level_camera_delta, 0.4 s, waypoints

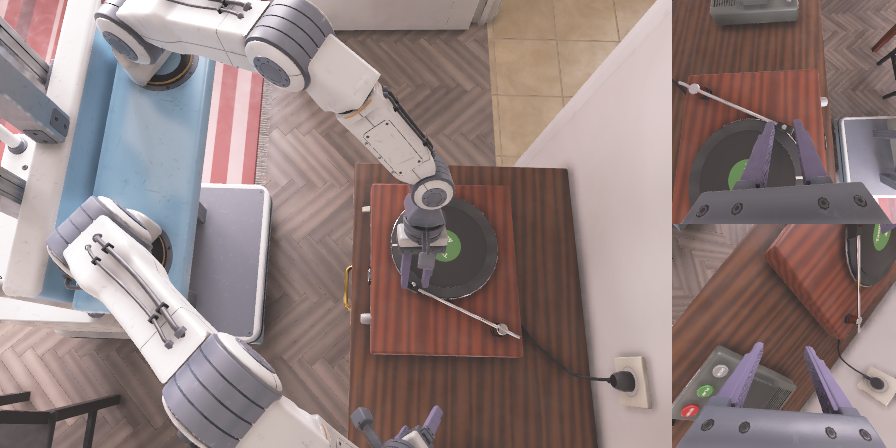R 142 911 -99, 38 88 27, 72 -47 51, 60. L 143 909 152, 1 88 -48, -100 0 -3, 28. Camera 1045, -1 96 28, 100 1 0

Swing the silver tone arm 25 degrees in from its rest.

R500500500 L485439575504472501527
